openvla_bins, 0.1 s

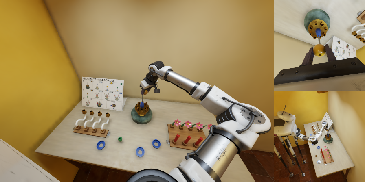R 59 8 656, -19 57 80, -82 35 -45, 38. Base. Camera 1483, 0 -79 -62

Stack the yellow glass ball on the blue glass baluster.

125 126 133 128 128 128 0 128 128 128
